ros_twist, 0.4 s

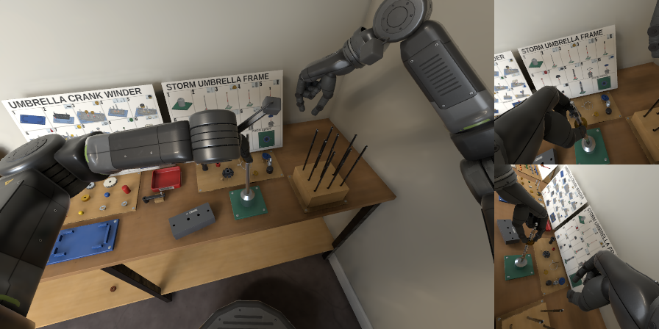R 549 -143 317, 0 0 -100, 50 86 0, 7, tips 15 31 125, 15 63 126, 6 43 74, -10 40 66, -22 39 60. L 470 10 230, 18 -38 -91, -91 -42 0, 6, tips 15 -31 124, 16 -59 125, 7 -45 63, -10 -43 56, -22 -42 51. Base. Head 1 44. Camera 111 1 593, 67 1 -74, 2 -100 0

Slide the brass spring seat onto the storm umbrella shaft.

right_twist: {linear: {x: 0.000, y: 0.000, z: 0.000}, angular: {x: 0.00, y: 0.00, z: 0.00}}
right_gripper: {position: 0.007}
right_thumb: {thumb_x: 0.000, thumb_y: 0.000, thumb_z: 0.000}
right_index: {index_x: 0.000, index_y: 0.000, index_z: 0.000}
right_middle: {middle_x: 0.000, middle_y: 0.000, middle_z: 0.000}
right_ring: {ring_x: 0.000, ring_y: 0.000, ring_z: 0.000}
right_little: {little_x: 0.000, little_y: 0.000, little_z: 0.000}
left_twist: {linear: {x: -0.001, y: 0.001, z: -0.169}, angular: {x: 0.00, y: 0.00, z: 0.00}}
left_gripper: {position: 0.000}
left_thumb: {thumb_x: 0.000, thumb_y: 0.000, thumb_z: 0.000}
left_index: {index_x: 0.000, index_y: 0.000, index_z: 0.000}
left_middle: {middle_x: 0.000, middle_y: 0.000, middle_z: 0.000}
left_ring: {ring_x: 0.000, ring_y: 0.000, ring_z: 0.000}
left_little: {little_x: 0.000, little_y: 0.000, little_z: 0.000}
cmd_vel: {linear: {x: 0.000, y: 0.000}, angular: {z: 0.000}}
head: {pan: 0.00, tilt: 0.00}
